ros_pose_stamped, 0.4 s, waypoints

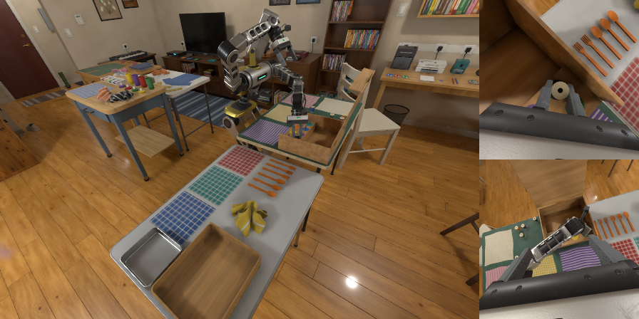R 361 -110 433, 61 0 -80, 0 -100 0, 110. L 517 -247 80, 29 -40 -87, -81 -59 0, 26. Base. Camera 899 -1179 728, -52 57 -63, 78 63 -7
right_pose: {position: {x: 0.3610, y: -0.1103, z: 0.4333}, orientation: {x: -0.947, y: 0.000, z: -0.320, w: 0.001}}
right_gripper: {position: 0.1100}
left_pose: {position: {x: 0.5172, y: -0.2475, z: 0.0803}, orientation: {x: 0.862, y: -0.437, z: 0.229, w: 0.117}}
left_gripper: {position: 0.0262}
base: {forward: 0.0000, left: 0.0000, turn_left: 0.000}

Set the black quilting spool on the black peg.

right_pose: {position: {x: 0.3609, y: -0.1102, z: 0.4329}, orientation: {x: -0.947, y: 0.000, z: -0.320, w: 0.001}}
left_pose: {position: {x: 0.5172, y: -0.2475, z: 0.0791}, orientation: {x: 0.862, y: -0.437, z: 0.229, w: 0.117}}
left_gripper: {position: 0.0402}
